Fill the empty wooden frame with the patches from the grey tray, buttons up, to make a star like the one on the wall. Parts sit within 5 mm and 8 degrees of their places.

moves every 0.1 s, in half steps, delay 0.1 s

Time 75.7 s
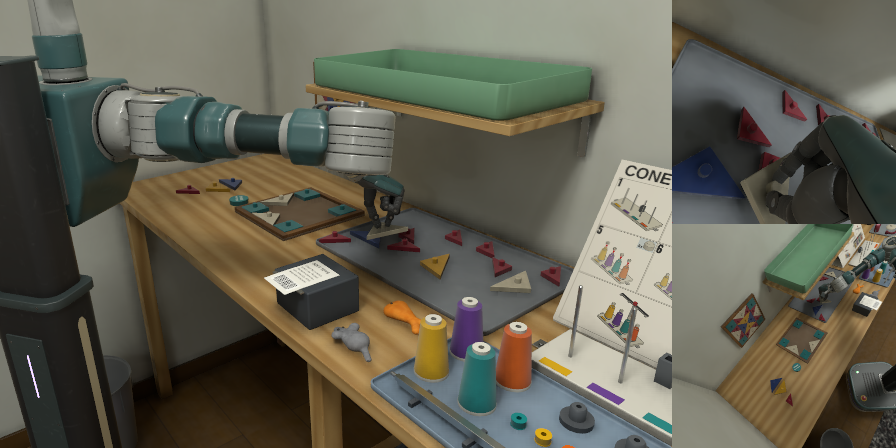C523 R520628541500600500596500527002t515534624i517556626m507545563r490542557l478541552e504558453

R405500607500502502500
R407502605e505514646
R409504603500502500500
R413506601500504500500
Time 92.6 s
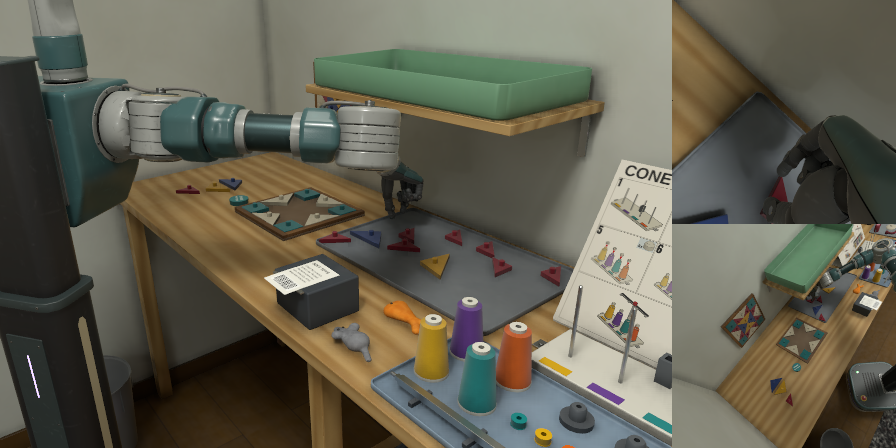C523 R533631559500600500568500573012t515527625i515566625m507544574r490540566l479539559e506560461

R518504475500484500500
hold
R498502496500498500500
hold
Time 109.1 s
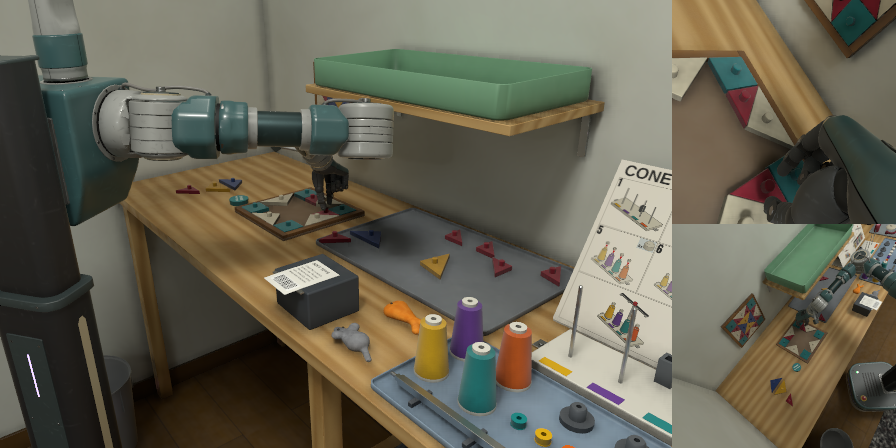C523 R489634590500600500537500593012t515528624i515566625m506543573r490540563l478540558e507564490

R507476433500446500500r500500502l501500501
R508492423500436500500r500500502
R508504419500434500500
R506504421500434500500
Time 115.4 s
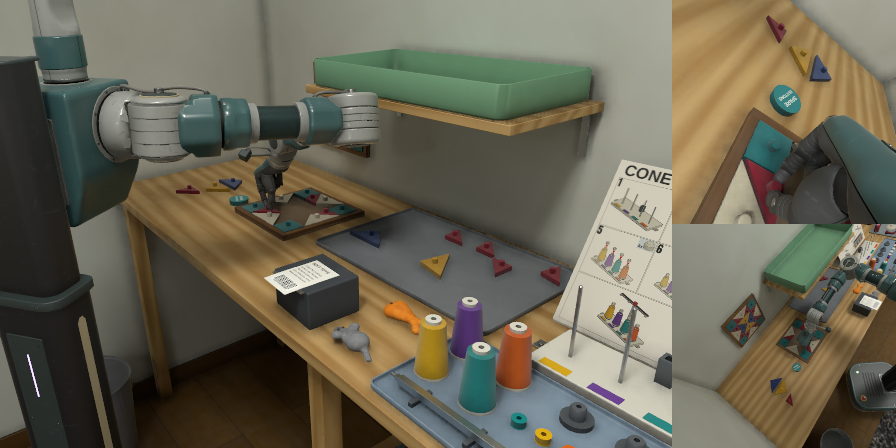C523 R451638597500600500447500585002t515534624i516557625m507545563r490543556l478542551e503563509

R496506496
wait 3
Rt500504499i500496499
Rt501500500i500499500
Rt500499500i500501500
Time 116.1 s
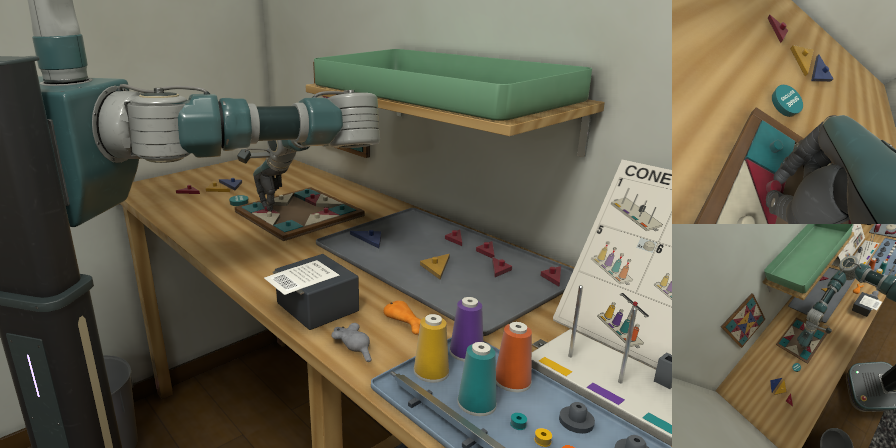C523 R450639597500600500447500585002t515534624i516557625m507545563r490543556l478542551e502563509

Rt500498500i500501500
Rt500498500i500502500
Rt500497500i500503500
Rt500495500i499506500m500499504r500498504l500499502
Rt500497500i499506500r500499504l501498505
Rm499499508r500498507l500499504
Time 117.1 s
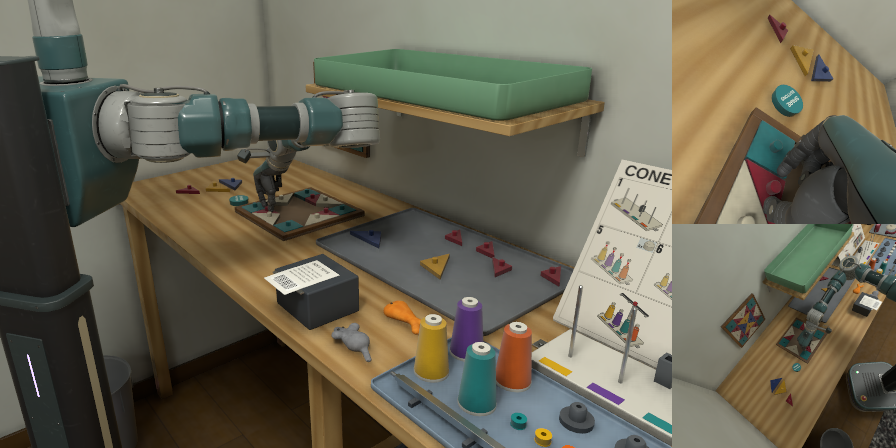C523 R450639597500600500447500585012t515528624i515566626m506544570r490541563l478540556e502563509

R454454529m500500502r500500502l501500502
R428462551500496500500m500500502r500500502
R407478569500496500500m500500502e452496592
R397492576500496500500l500499501
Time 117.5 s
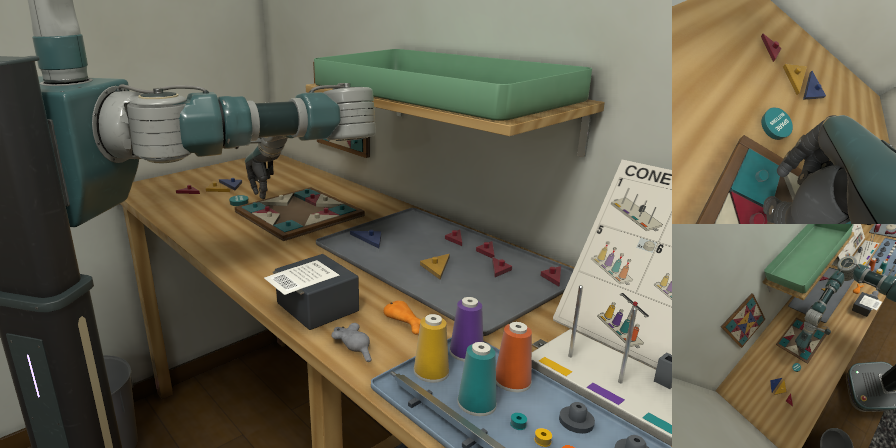C523 R445631601500600500446500584012t515528624i515566626m506543572r490541565l478540558e500561516

R393498578500496500500
R395500578502496500500
R395500578502496500500e418516584
R397502576502496500500e411516579
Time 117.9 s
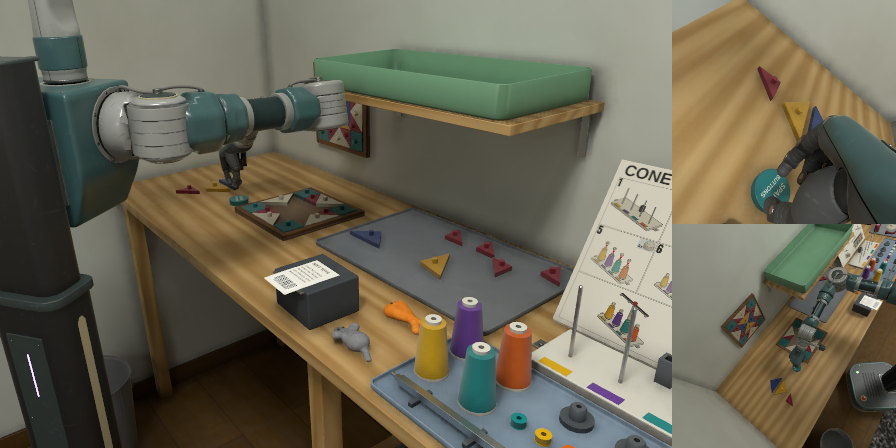C523 R423629619500600500443500582012t515528624i515566626m506543574r490541566l478539559e486561536

R395502576500496500500e403518573
R397506576500496500500e396528566
R401506573502496500500e390532560
R412510564502496500500e393534548
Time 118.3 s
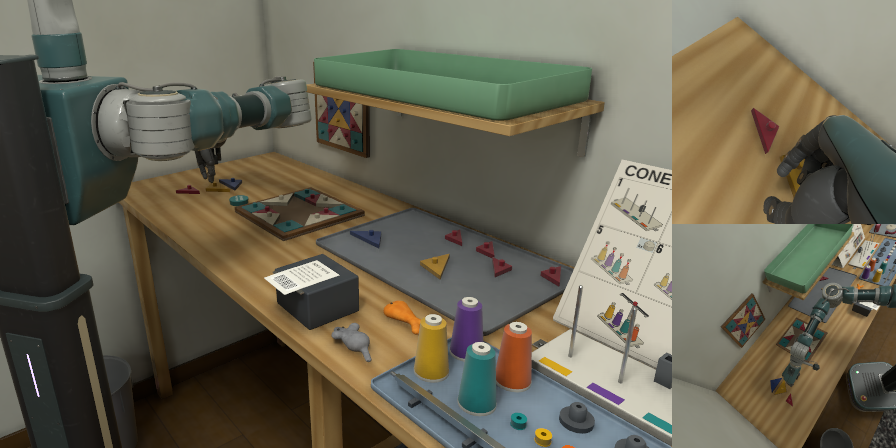C523 R403630636500600499441501581012t515528624i515566626m506543574r490541566l478539559e466563552

R428514553e402532535
R447512540502498500500
R464510525
R479506514
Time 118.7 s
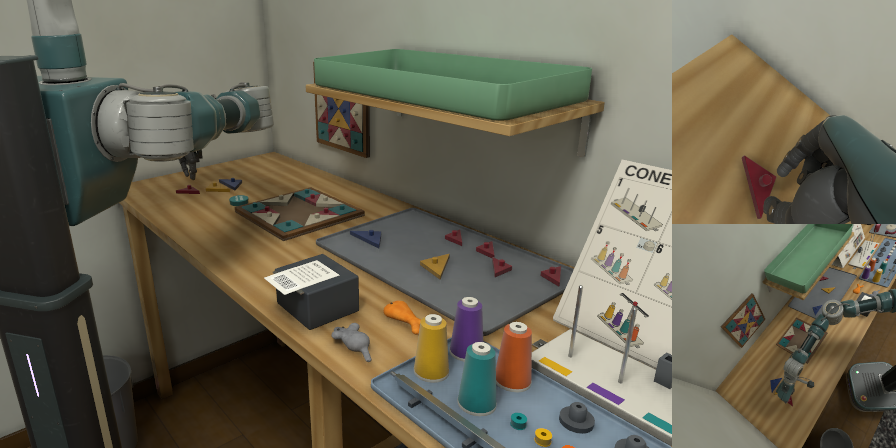C523 R388632648500600499439500579012t515528624i515566626m506543574r490541566l478539559e446567560

hold
hold
hold
R502512498
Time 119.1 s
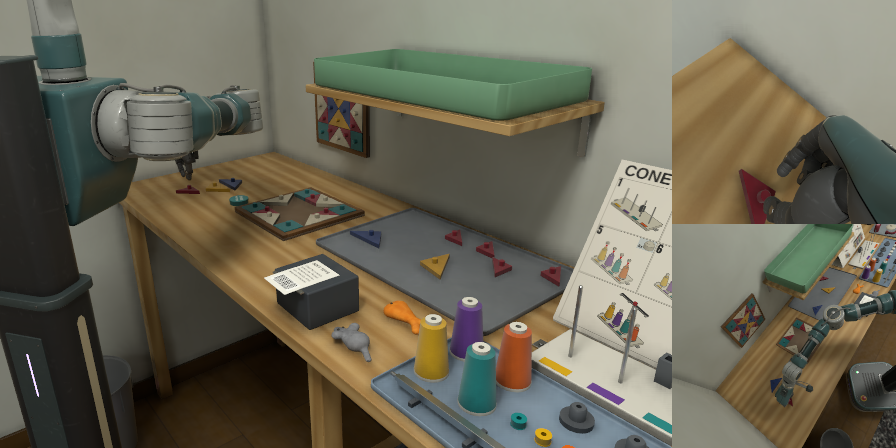C523 R385633650500600500439500579012t515528624i515566626m506543574r490541566l478539559e442569561

R504524502
R502532500
R500528498
R498522494
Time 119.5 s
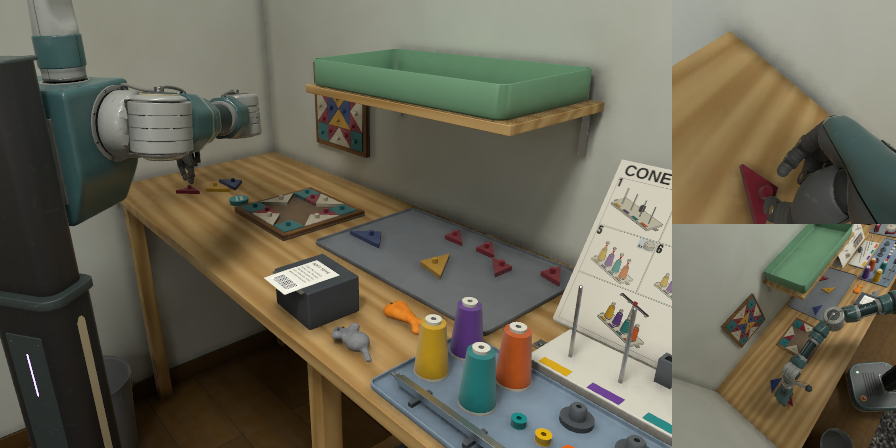C523 R386636651500600500439500579012t515528624i515566626m506543574r490541566l478539559e441571561

R498514494
R498506494
hold
R498500496
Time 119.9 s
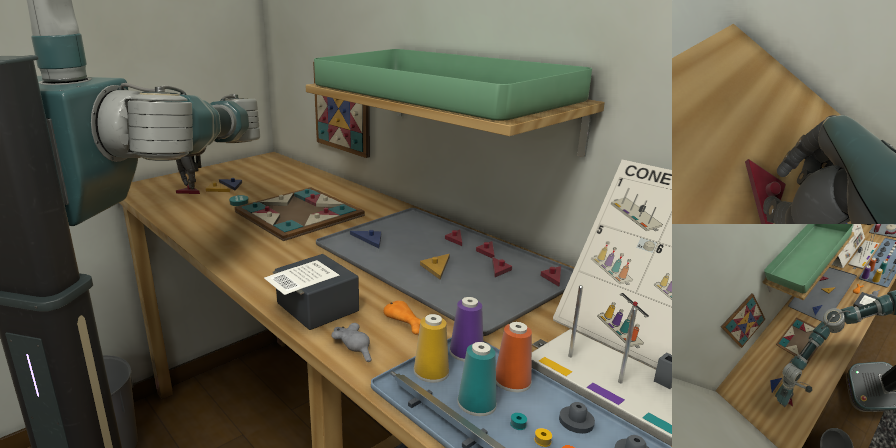C523 R386640651500600500439500579012t515528624i515566626m506543574r490541566l478539559e440573561

hold
hold
Rt500505500i500494500
hold
Rt500505500i501494500
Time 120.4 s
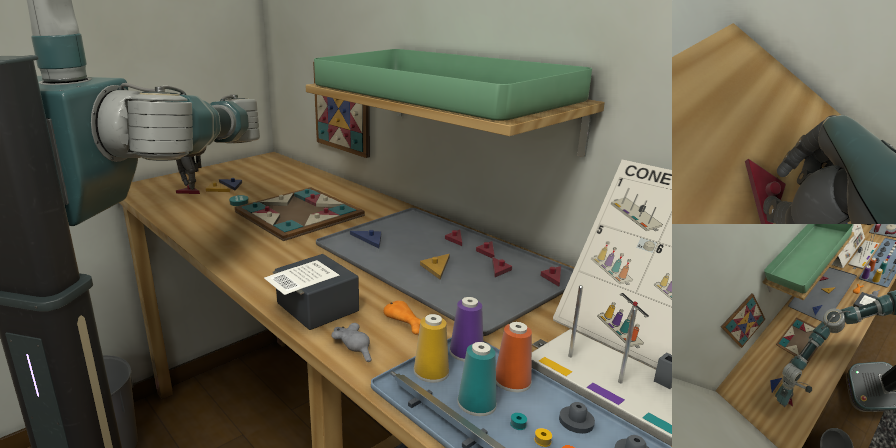C523 R386640651500600500439500579010t515529624i515565626m506543574r490541566l478539559e440573561

Rt500504500i501494500
Rt500504500i501494500
Rt500502500
R498500494t500504499i500495498r500500499
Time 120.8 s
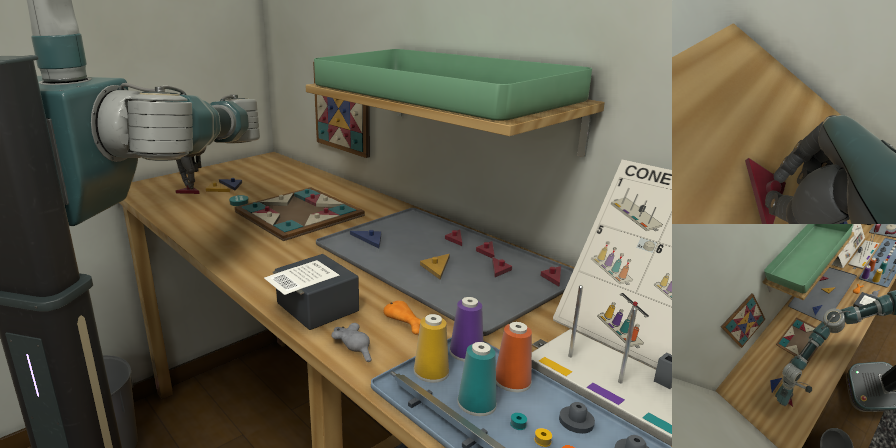C523 R386640651500600500439500579002t515534625i516558626m506543574r490541566l478539559e440573561

Rt501508497i501491496m500500497r500500497l501501498
R500490494t501509497l501501497
R502472494500502500500t501511497i502490497m500500497r500500497
R519452489500512500500m500500497r500500497l501501498
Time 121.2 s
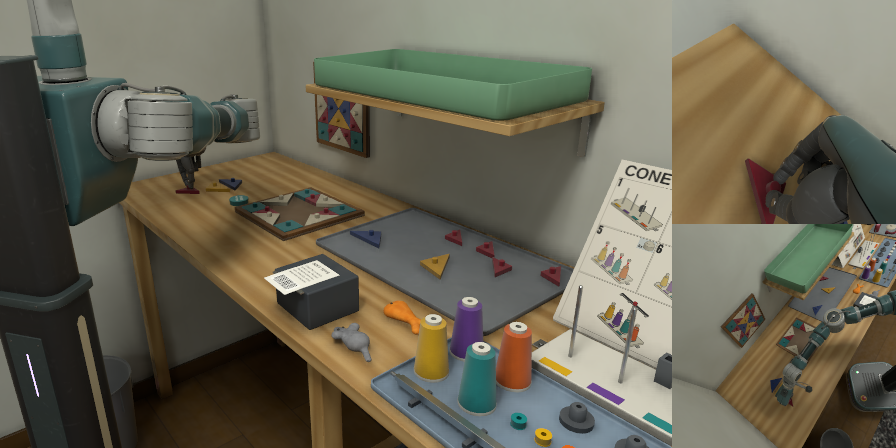C523 R386640651500600500439500579001t515534624i516557625m506544572r490541564l479540557e441573561

R546442477500526500500t501510497m500500497l501500498e567450489
R580450464500544500500m500500497r500500497l500500498
R605468454500558500500
R619490449498566500500m500500497r500501497l500500498
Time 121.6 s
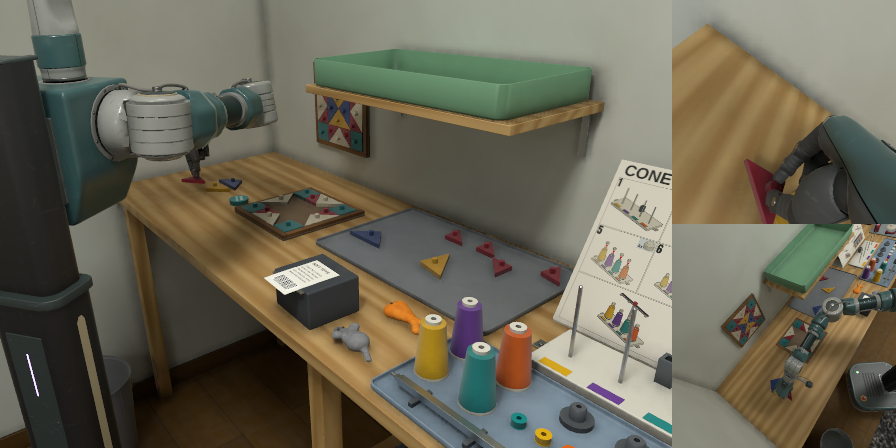C523 R393631648500600500449500586001t515535624i517557626m506544569r490541561l479540555e453563559

R623498449498570500500
R621502449498570500500m500500497r500501497l500501498e575488454
R621502449500570500500e567488453
R623504447498570500500i501491497m500501498r500501498l500501498e561494453
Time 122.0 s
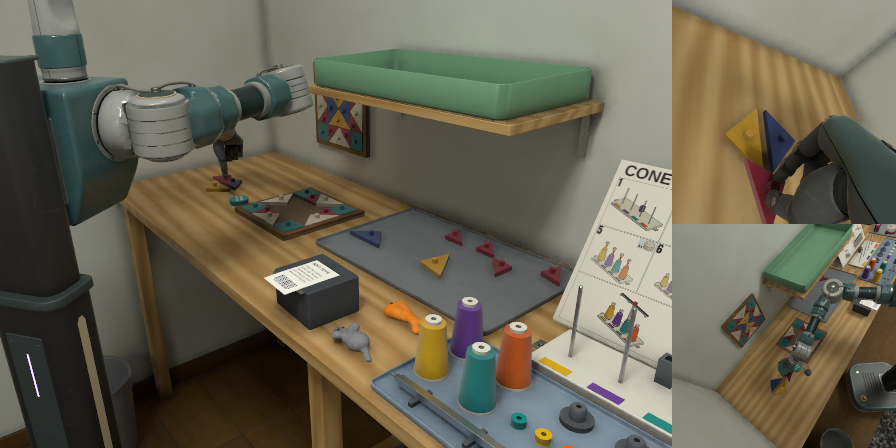C523 R417628639500600501491499600001t515534624i517557626m507544566r490541558l479540553e471556550

R624504447498570500500e555500454
R623502449498570500500
R619510449498568500500
R607510456498562500500
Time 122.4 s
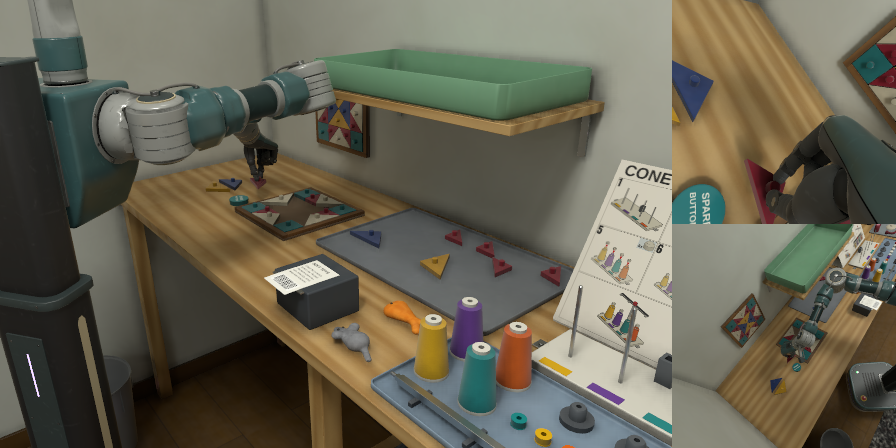C523 R446629627500600501544499590001t515534624i516557626m507545564r490542556l478541551e482554540

R591514461498554500500e526512472
R568514471498540500500e515510485
R547510479498528500500e511508487
R527508488498516498500e506510494
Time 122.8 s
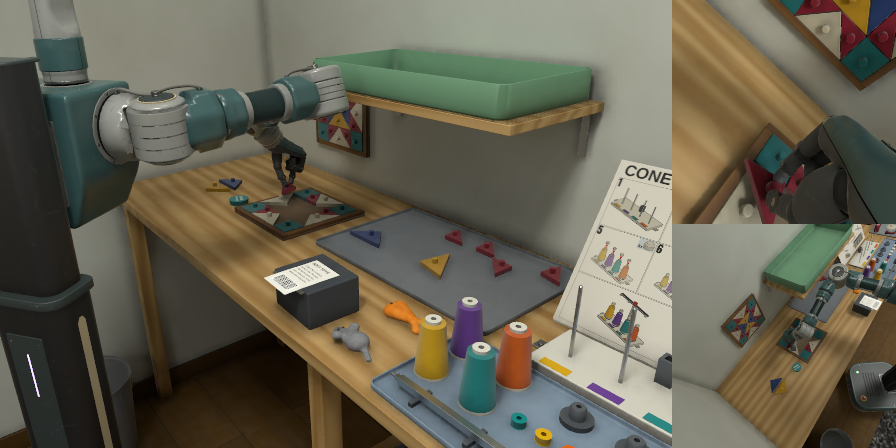C523 R465630620500600501574500568001t515534624i516557626m507545564r490542556l478541551e488555534

R510506493e500510500
R500498498
R494500496500500500500
R496500498
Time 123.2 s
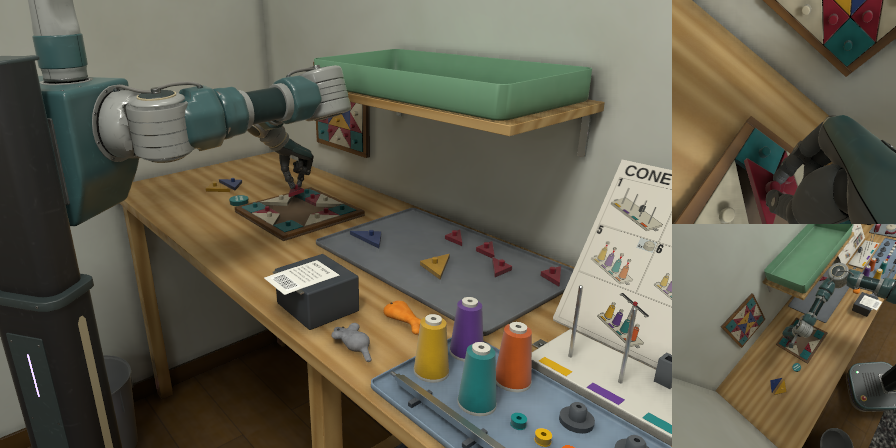C523 R469631618500600500578500562001t515534624i516557626m507545564r490542556l478541551e489555533

hold
R500510496500506500500
R501518492500510502500
R500524494500510502500
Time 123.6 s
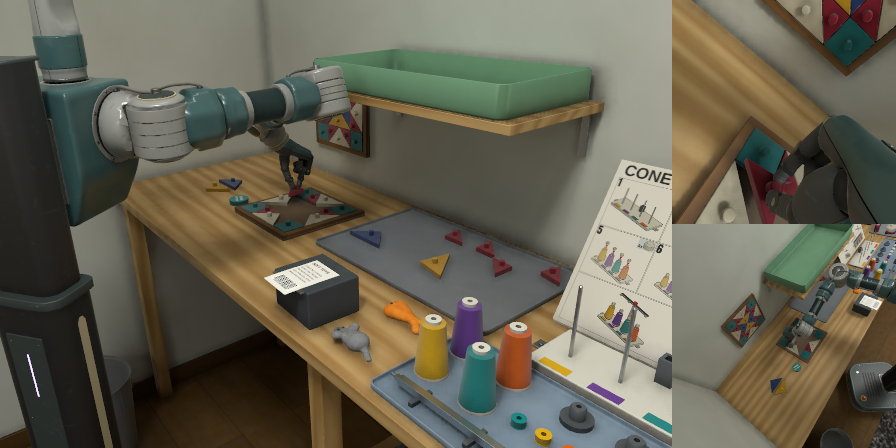C523 R469631618500600500579500562001t515534624i516557626m507545564r490542556l478541551e488555534

R498524496
R496520498
R498516498
R495508508
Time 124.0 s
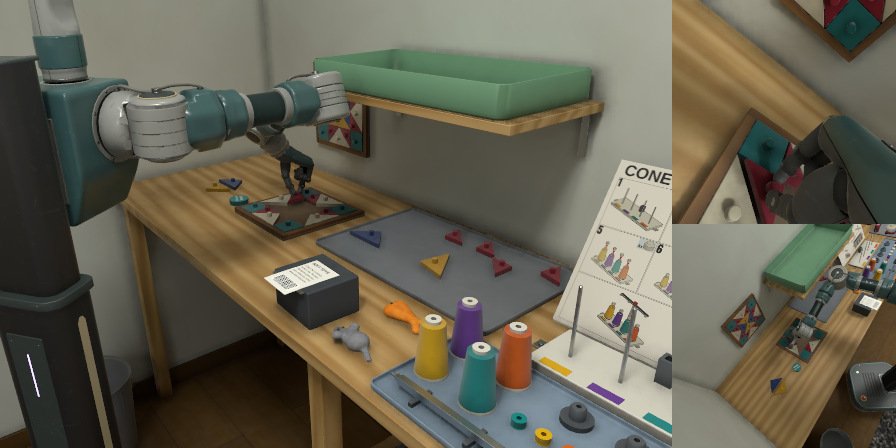C523 R469637618499600500582501558001t515534624i516557626m507545564r490542556l478541551e488558534

R491506515
R491504513
R496506502
hold
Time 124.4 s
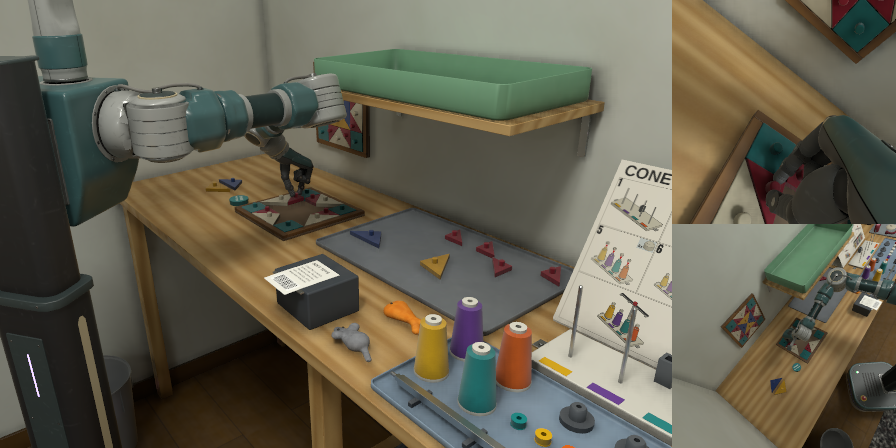C523 R468638620499600500582501558001t515534624i516557626m507545564r490542556l478541551e486559536

hold
hold
hold
Rt501505499i501495499
Rt500499500i500499500
